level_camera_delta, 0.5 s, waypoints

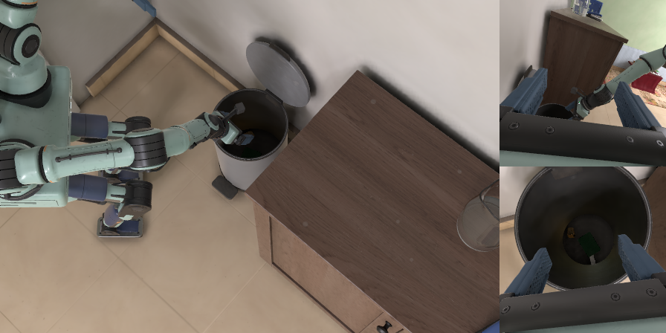R -117 1860 786, 36 87 35, 70 0 -71, 94. L -282 1483 997, 72 7 -70, -68 -14 -72, 94. Camera 2263, -4 94 33, 100 4 0

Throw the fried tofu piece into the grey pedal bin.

R446398442494483506501 L500500500
